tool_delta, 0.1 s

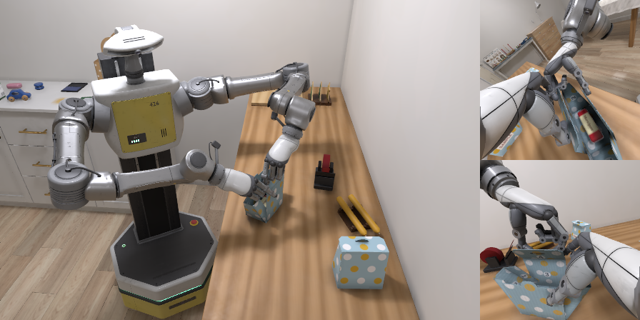R 53 703 888, 52 73 45, 76 -15 -64, 62, tips 10 -2 135, 16 106 136, 7 47 79, -11 43 70. L 94 674 910, -8 100 3, 53 2 85, 31, tips 14 -18 123, 16 -83 123, 7 -47 80, -11 -43 71. Base. Camera 1643, -1 55 83, 100 1 0

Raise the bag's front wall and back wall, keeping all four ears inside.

R500498502505500500497t500502500i500500501m500500497r500500497 L500500500500500500501t500500500i500500501m500500499r500500501 B500500500
